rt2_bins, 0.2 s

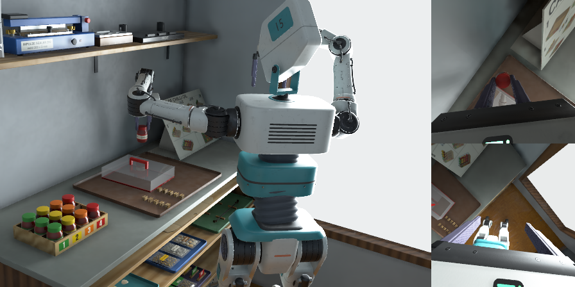R 436 -63 1277, 0 0 -100, 0 -100 0, 128. L 577 471 1028, 24 3 -97, 11 -99 0, 40. Base. Camera -1460 563 1679, 92 -20 -33, -19 -98 8

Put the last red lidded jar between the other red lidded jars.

0 128 128 128 128 128 128 0 94 142 130 128 128 128 195 128 128 128
